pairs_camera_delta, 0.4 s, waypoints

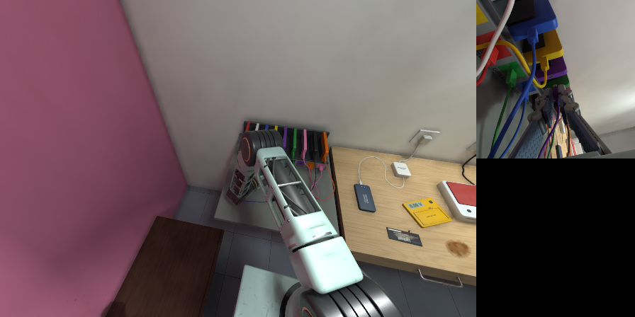R 197 3 916, 73 -53 44, 0 -64 -77, 11. Base. Camera 787, 0 -65 -76

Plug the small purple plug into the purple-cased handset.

position x=+1 y=+0 z=+4 rotation rx=-0.2 ry=+0.1 rz=-0.1 grip=-11 | base forward=+0 left=+0 turn_left=+0.0
